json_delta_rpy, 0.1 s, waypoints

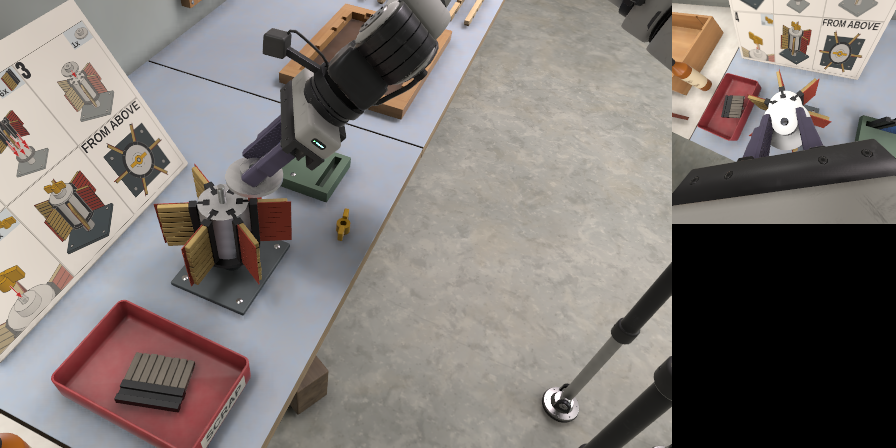R 705 343 200, 56 41 -72, 60 -80 0, 33. Camera 373 729 654, 32 -59 -74, -85 -52 4

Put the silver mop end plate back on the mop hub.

{"arm": {"position": {"x": 10.4, "y": 8.4, "z": -1.0}, "rotation": {"roll": 0.1, "pitch": -0.1, "yaw": 0.2}, "grip": 0.21}}
